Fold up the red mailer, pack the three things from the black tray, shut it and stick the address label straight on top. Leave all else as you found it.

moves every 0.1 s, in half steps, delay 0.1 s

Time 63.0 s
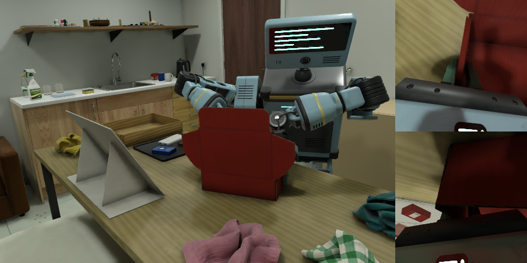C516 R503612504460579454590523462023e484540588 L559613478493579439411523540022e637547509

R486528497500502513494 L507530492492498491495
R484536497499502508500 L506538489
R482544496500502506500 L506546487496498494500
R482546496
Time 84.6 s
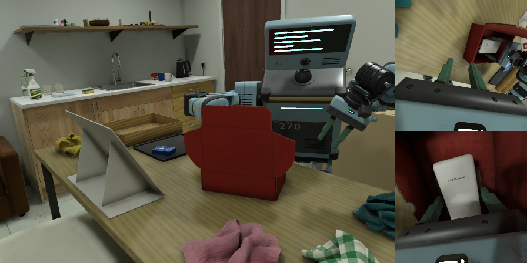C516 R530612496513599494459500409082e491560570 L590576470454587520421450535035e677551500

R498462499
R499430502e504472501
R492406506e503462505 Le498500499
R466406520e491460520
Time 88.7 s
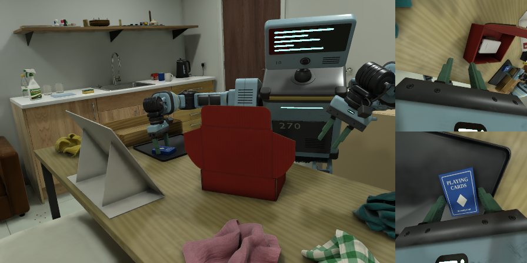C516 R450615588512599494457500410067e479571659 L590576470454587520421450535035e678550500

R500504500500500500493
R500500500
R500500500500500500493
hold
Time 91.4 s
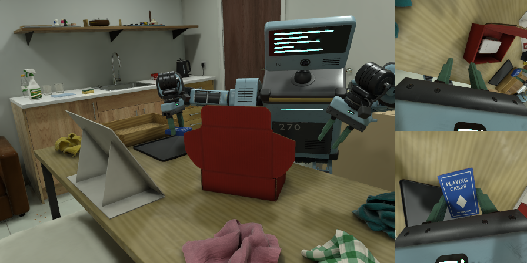C516 R474587560512599494457500410062e472562637 L590577470454587520421450535035e677551500

R582500407e500476413
R582502407e505480411
R579500409e511482405
R579500409499498502500
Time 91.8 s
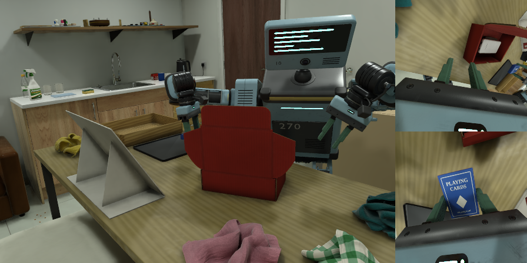C516 R494587538513599495458501409062e472556613 L590577470454587520421450535035e677550500

R579498409
R580498407
R580498407e542482402
R579500409e547492404
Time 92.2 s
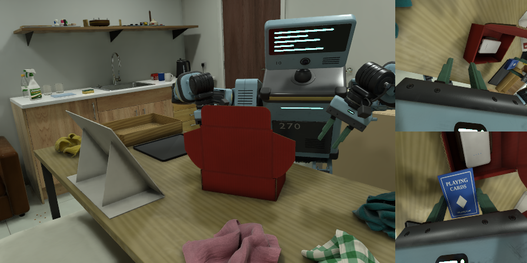C516 R509587520512599495459501409062e477552597 L590577470454587520421450535035e677550500

R579504409e555494405
R576512412e558494416
R557548433497500501500e543516436
R534580456
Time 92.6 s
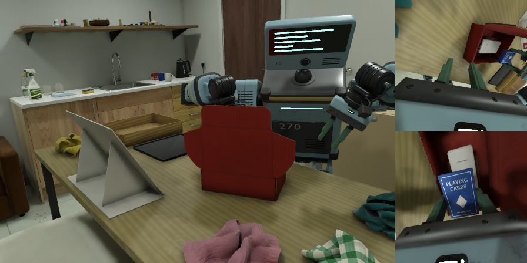C516 R526589501513599495459501409062e489550576 L591576470454587520421450535035e677551500

R511582480
R500560494
R497540501
R499530502500500500514
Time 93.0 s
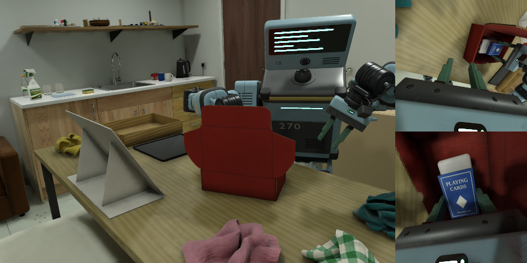C516 R528605496512599494459500409062e491556571 L590577470454587520421450535035e677550500

R499516502
hold
hold
R500500500
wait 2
R500492500 L494494500510496501500
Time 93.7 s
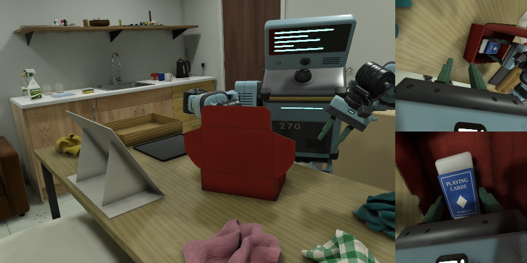C516 R528608497512599494459500409076e491557571 L590576470454587520421450535035e677550500

R500482500 L485486499520490503500
R500466500e503492497 L470476501538482506500
R500454500500504500500 L460466499552474507500
R500448500499528496500 L454462499559472507500
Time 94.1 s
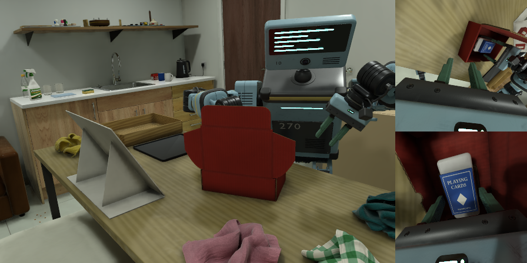C516 R528604497512599494459500409076e491556571 L587573470450582529420444521035e672551500

R498448499498552493500 L454460499558472509500
R492450504497566491500e485480525 L454458499560470510500
R486452510497570491500e482482530 L454456499563468508500
R471466518498570489500e471492543 L451458496563468508500
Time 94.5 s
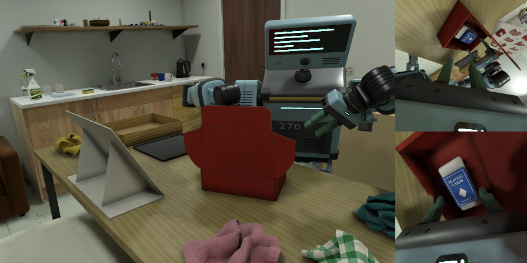C516 R528593497514598489432501427076e490551573 L578565470438561549423440477035e658553501

R459484526498568489460e467496548 L449458493563468508500
R454496531497570491460e464500556 L450458485564468511500e465528503
R454504531497570491460e467506554 L453466476564468511500e468538502
R454506529497568491460e472504552 L454474468562468510500
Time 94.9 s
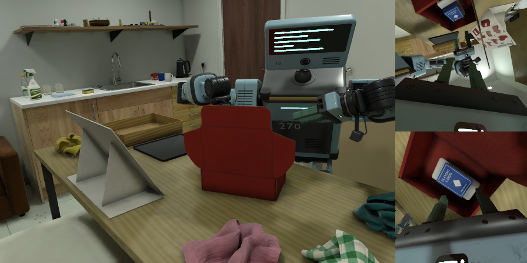C516 R520588502513597479405507470055e483550584 L567556469422531555437457435035e649556502

R454510529499568491460e474506550 L455480466560470510500
R459516528499566489500e478508545 L449488481548476508500
R465524522497562491500e482510540 L444490498534484505500
R476536515498544493500e487516527 L446498509518490502500
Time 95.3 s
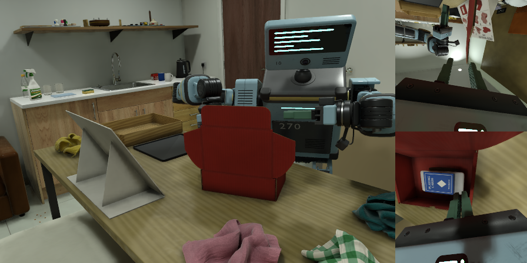C516 R510590508508596472403514520000e478551595 L557551463411504544455487411035e646564502

R489538507499522497500e491518514 L453498514
R497530503500508500500 L468500513e472504509
R499520502 L480502508500500500465e483504507
R500518500 Le493502502
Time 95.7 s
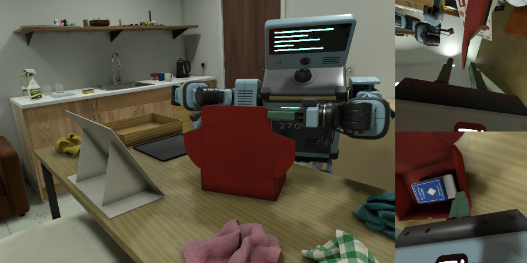C516 R507597510504595469410517540000e476555599 L547551465409500541459494409035e641566504

R501514498
R500516500
R500516500503500499500
hold
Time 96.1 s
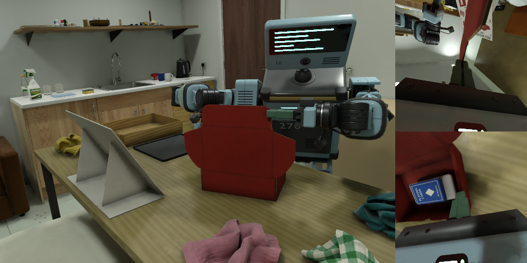C516 R507598511504595468410517540000e475555599 L546551466409500541459495409002e640566505

hold
hold
hold
L501502504483500507500
L504504512465500516500
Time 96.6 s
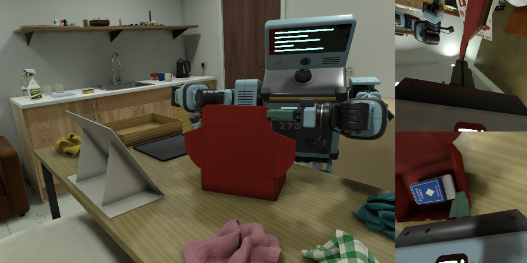C516 R507598511505595469410518540000e475555599 L546551466409500541459494409002e640566505

L507508517451500521500
L508510520440500526500
L508514520433502530500
L509518518431502529500e525532496
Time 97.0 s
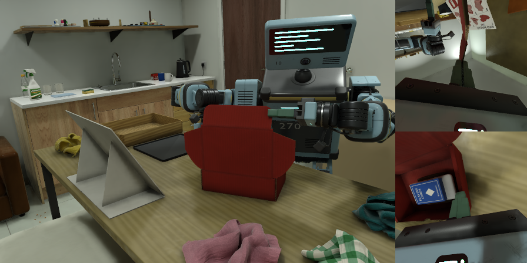C516 R507598510505595469410518540000e476555599 L548552471409500541465448422002e648575502

L507520517431502529500e523532499
L508522515431500529500e517534499
L505524510433500530500e512532502
L504524508431500529500
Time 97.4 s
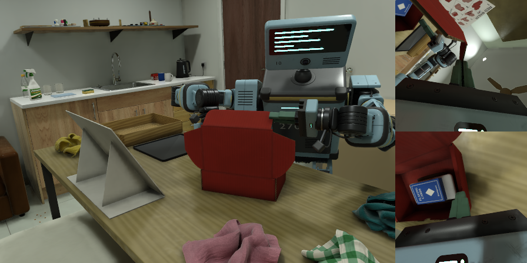C516 R507598510505595469410518540000e475555599 L549556474409500541479415452002e651581502

L503524505431500529500
L502524501431500529500
L501524498433500530500
L499522496433500530500
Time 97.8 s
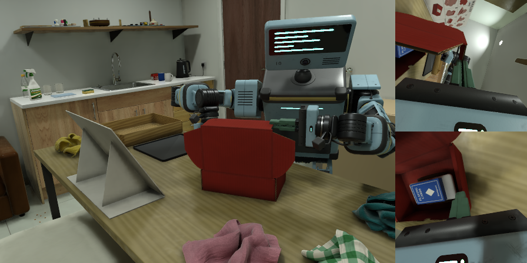C516 R507598511505595469410518540000e475556599 L550563475409500541502400504002e652588503

L498522493431500529500e492508504
L497520491431500529500
L496518486433500530500
L495516484432500532500
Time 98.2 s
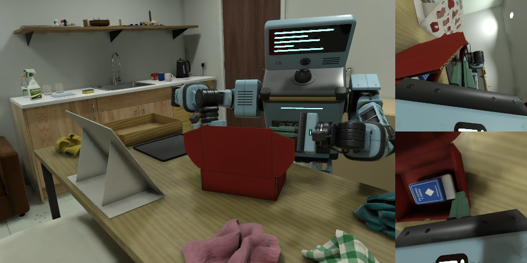C516 R507598510505595469410518540000e475555599 L549568474409500541520413545002e650590504

L494514479432498532500
L494510479435498531500
L494506481445498526500
L496502486462498519500
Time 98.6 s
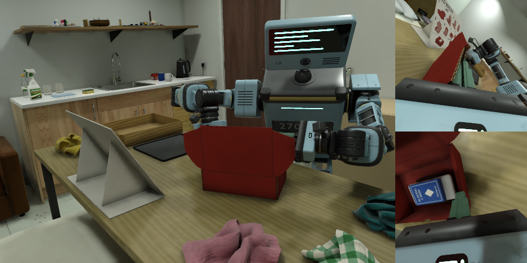C516 R507598510505595469410518540000e476555599 L548571471409501542535448578002e645589506

L501494496499498504500
R500512500 L506488508534500488518e518508498
R499500502 L508482513555500481500e525508494
R497480503 L509480516565500476500
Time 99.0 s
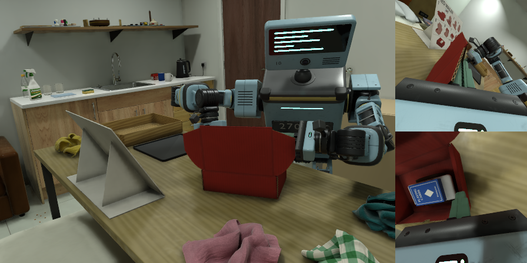C516 R507598510505595469410518540000e476555599 L548569471409500541532438572016e647589505

R485446508497496495500 L507484517569500471500
R474418514494492487500 L508482515569500471500
R464410524493488483500 L509480511567502472500
R458410524492486480500 L513480504562502472500
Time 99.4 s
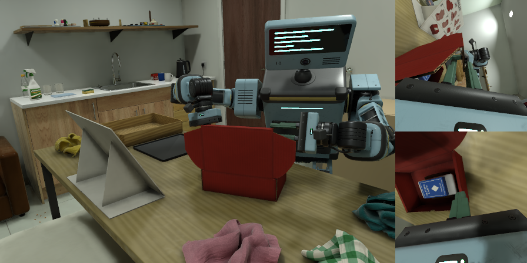C516 R503586513512594467410524536000e475553602 L550566474409500541517409537020e650590504

R455402514489486477500e495492526 L532480492539500479500
R460390501487484475540e503490499 L551480481511498485540
R470392477487484475540 L563472475484496471540
R483406450487484477540 L558464473468496457540
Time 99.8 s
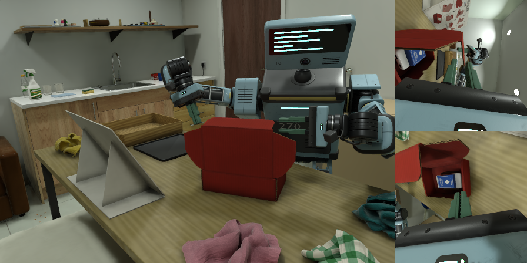C516 R494564515531587462412542523009e474550607 L557562472409506540501401516026e656587502

R495442422489484477540 L524464468460496449540
R500478405491486478540 L486478461460494449534
R502506418491490482537 L469490468468496457500
R503514446493494489500e523512451 L469506479477496469500
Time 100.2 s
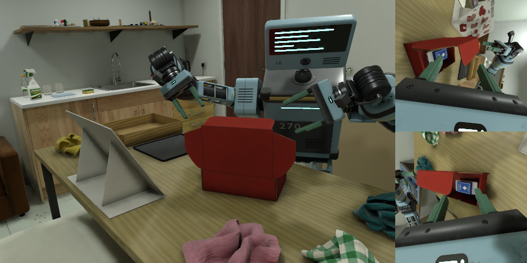C516 R493553499550577460419558509067e481545591 L561555464417548530467416542082e654564500

R506512462496496494500e519514462 L473512487480496477500
R508514465496496494500 L473512487482498477500
R507516467496496494500 L473514487484498478500
R506520477 L475518494487498483500
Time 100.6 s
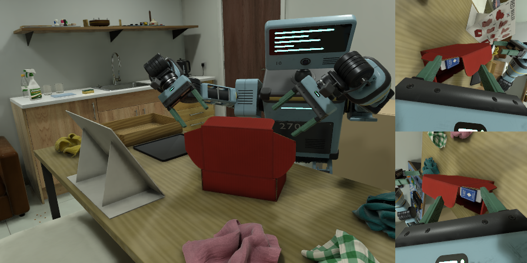C516 R495556490556572460422563504082e486547581 L555557461427565521452430552082e640549507

R509520486501500498500 L484520499491498490500
R507512492 L492514497e484498511
R503504497 L498506499499500497500
L497500501
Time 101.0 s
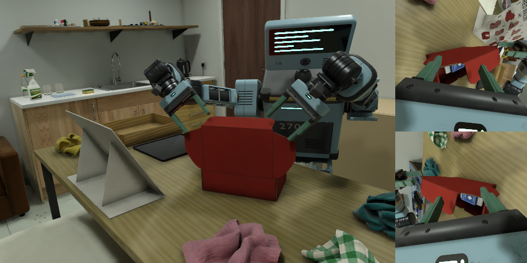C516 R496560487558571460423564503082e487548578 L552560461431571516447436555082e630543514

L497500501500500500500
hold
hold
R500518500 L501516498e532528473
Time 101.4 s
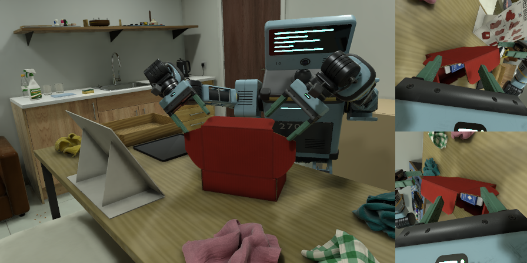C516 R496559488557571460423564503082e487548578 L552560461432571516447436555082e629543515

R502534501 L500532500
R503540499 L503542499
R503534499 L502532501
R501524504503504499500 L503522503503496499500
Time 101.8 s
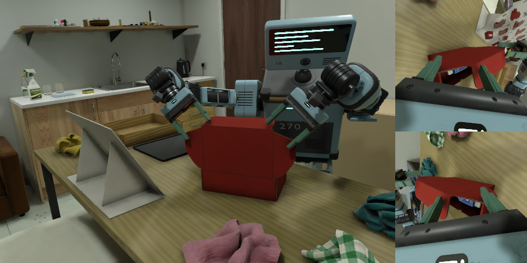C516 R496566487557571460423564503082e485552580 L552568461432571516446436555082e638552507

R503516509511514498500 L506512508510486495500
R504510514520526496500 L507506511518476489500
R505506516530536493500 L509504516526466486500
R508506520532540487500 L508504520530460487500
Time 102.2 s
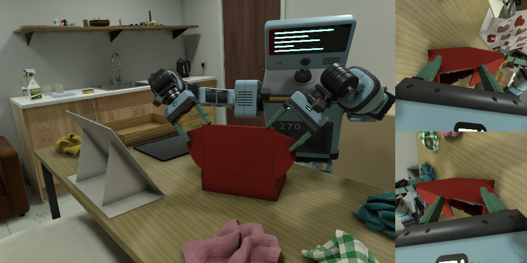C516 R497567490554573459427565519082e483552583 L553569463434573514437435542082e642555505

R511508518527538482500e485506525 L506504521532462494500
R513510517521536475500e481516525 L503506522533466503500
R514512515515534469500 L501508523534468512500
R516514514508534465500 L498508525531468521500e561546481
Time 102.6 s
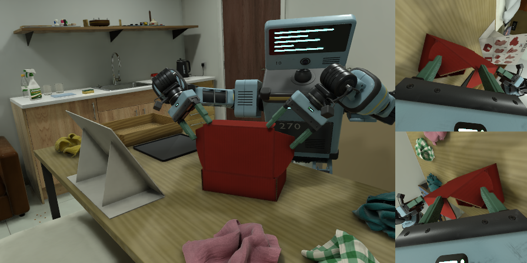C516 R499568494555571457447570547083e480553589 L555569467431572513429430508082e649558502

R520516511498532463500 L492510523524470529500e570558486
R524510510488530462500 L492508525519472536500e569566490
R525506513481526462500 L494506525516476541500e565570496
R523510514477516467500e482528566 L495508526510484539500
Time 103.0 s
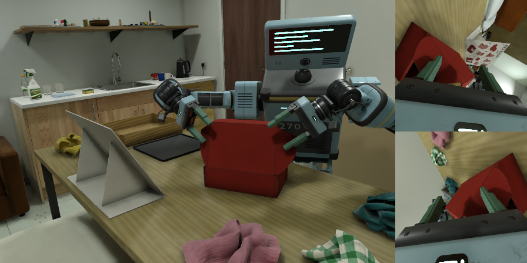C516 R503570496561553440479583552082e474560602 L554571472415553506447417481082e663570499

R523510514475504475500e488514553 L497508528500496536500
R522514516473494485500e493514540 L499512529492506531500
R525520519471486492500e495518526 L500516532485514527500
R528528522469476498500e498520518 L499524535479522525500
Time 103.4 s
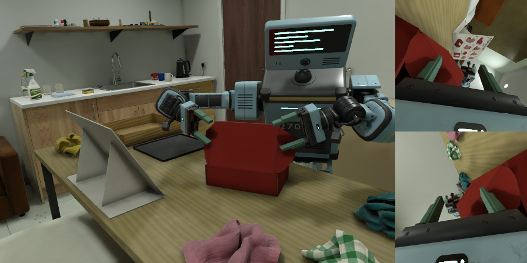C516 R506571501566529431493594532079e471565616 L556572477404529504471406484080e675586500

R530538525468468502500e499520502 L500534538475530523500
R528546529468462506500e501516492 L499542540472538520500
R518540527466460512500e502508482 L504538531470540515500
R518540529471458518500e504500470 L509536530467540510500
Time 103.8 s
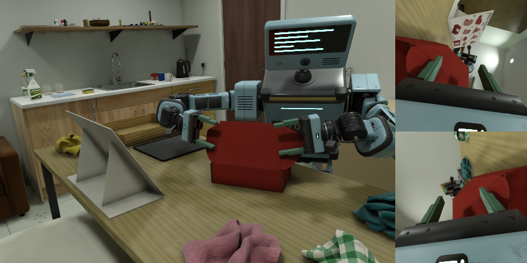C516 R510575506579517441485598508079e471567616 L557577483404517520484401506080e674596503

R514550526477460520500e505494466 L510548527469538504500
R511550523481464519500e505492466 L508556522473534499500
R509542518484470522500e505486472 L507560517473530493500
R506536515489476521500e505484479 L506550515476524490500
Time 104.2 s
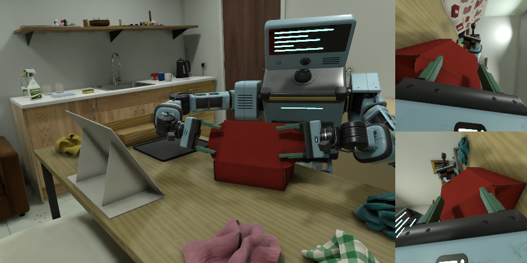C516 R512583511589520460472595485081e472566610 L559581488410517540495405531078e669600505

R502520507494486513500 L504542508487514489500
hold
hold
hold
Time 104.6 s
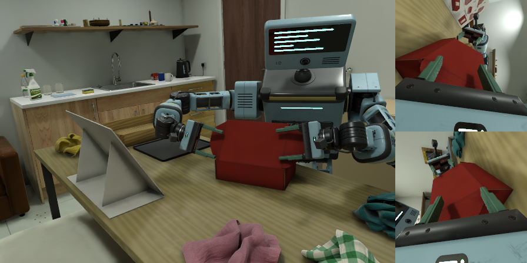C516 R513586513591525466466592478082e472564608 L559583489413522544498409541078e667599504

hold
hold
hold
hold
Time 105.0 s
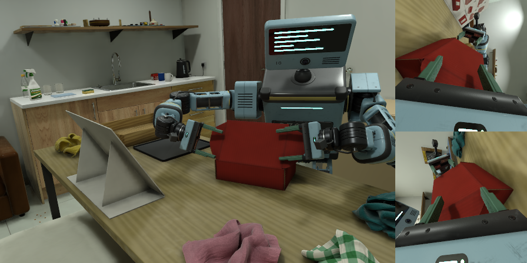C516 R513586513591525466466591478082e472564608 L559583489413522544498409541078e667599504

hold
hold
hold
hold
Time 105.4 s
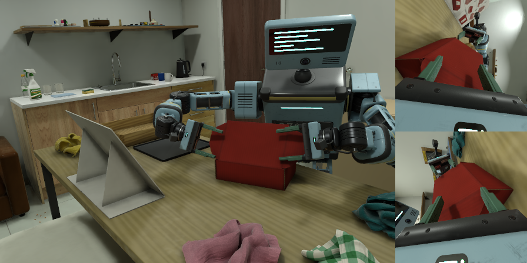C516 R513586513591525466466591478082e472564608 L559583490413522544497409540079e667599504

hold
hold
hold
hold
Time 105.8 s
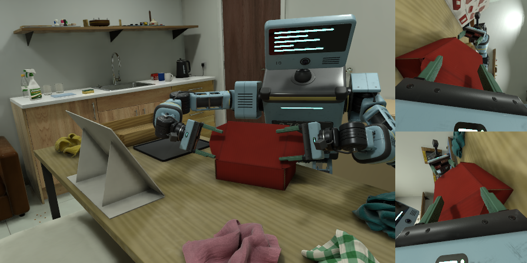C516 R513586512591525466466591478082e472564608 L559584490413522544497408540079e667599504

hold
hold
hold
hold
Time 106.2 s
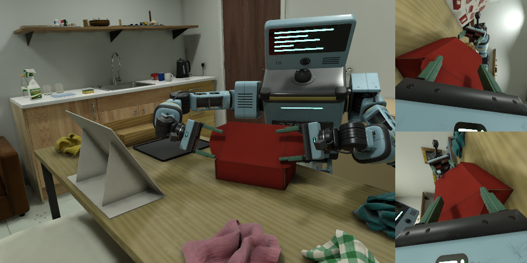C516 R513586512590525466466591478082e472564608 L560584490413522545497408540079e667599504

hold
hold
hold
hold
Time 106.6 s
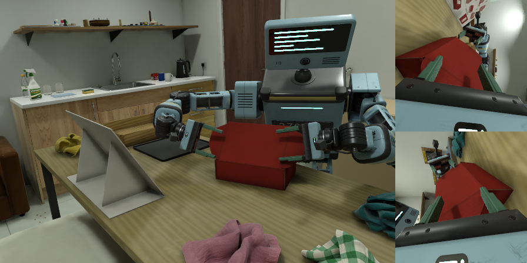C516 R513586512590525466466591478082e472564608 L560584490413522545497408540079e667599504

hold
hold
R496500499 L499512491
R492498497 L499502485
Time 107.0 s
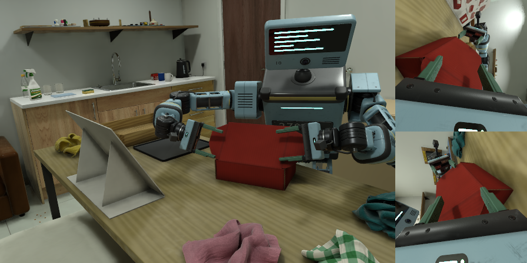C516 R513586512591525466466591478082e472564608 L560584490414523545497408540079e667599504

R485494499 L502492482
R478488503 L510486482
R464480513 L528482480
R447470524503502499486 L542480474501500498500
